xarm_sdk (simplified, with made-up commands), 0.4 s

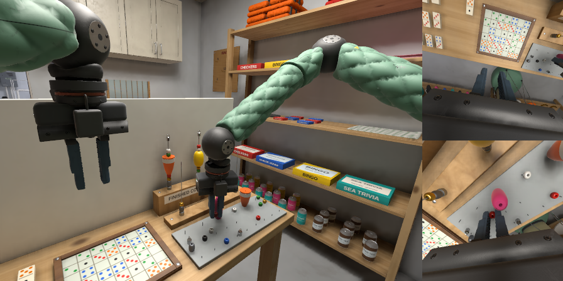R 610 115 55, 0 0 -100, -38 -93 0, 12. L 568 410 256, 0 0 -100, 5 -100 0, 24. Camera 215 438 401, 77 -58 -25, -60 -80 3
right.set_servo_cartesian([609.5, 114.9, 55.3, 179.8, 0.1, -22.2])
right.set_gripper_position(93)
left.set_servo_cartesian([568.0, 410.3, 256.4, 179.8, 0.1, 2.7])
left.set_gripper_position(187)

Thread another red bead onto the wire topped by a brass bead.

right.set_servo_cartesian([618.2, 120.8, 148.7, 179.8, 0.0, -15.8])
right.set_gripper_position(0)
left.set_servo_cartesian([567.7, 410.4, 256.6, 179.8, 0.1, 2.7])
